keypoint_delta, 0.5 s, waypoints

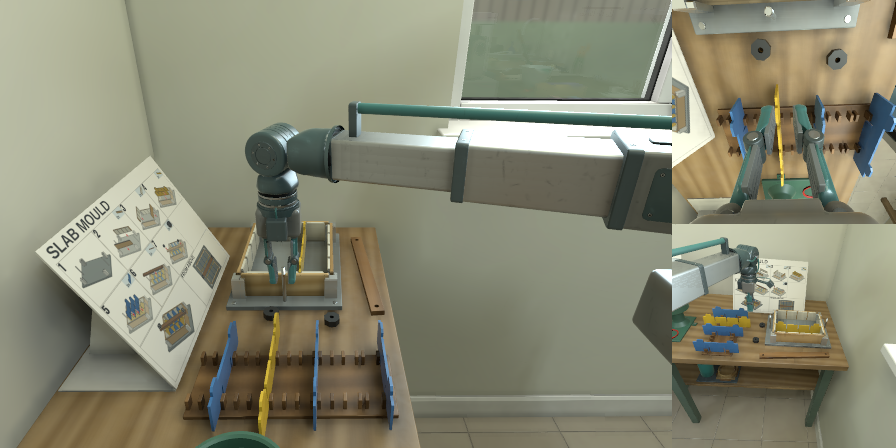R -92 426 648, 0 100 0, 100 0 1, 19. Base. Camera 567, 0 45 89, 100 -1 0

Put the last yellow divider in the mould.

R491521379501500499501500499 B500500500
